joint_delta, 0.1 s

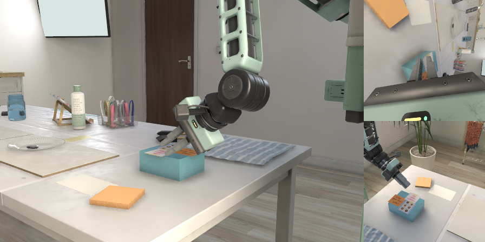R joints -56 53 25 125 63 -68 74, 476 307 82, 77 22 -60, 58 16 80, 12. Torso joints 657. Camera -137 757 270, 77 -61 -17, -62 -78 0

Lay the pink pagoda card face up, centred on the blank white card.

R492506499492519487501500
